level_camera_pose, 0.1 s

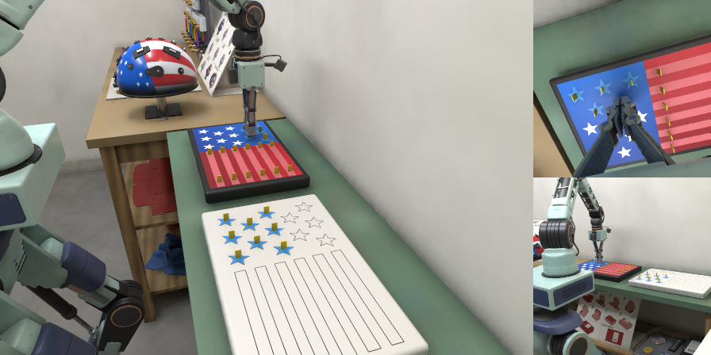R -48 384 930, 0 100 0, 28 0 -96, 0. Base. Camera 442, -1 50 87, 100 1 0
R488596483500600500528500404000 B500500500

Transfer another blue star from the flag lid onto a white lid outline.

R488593483
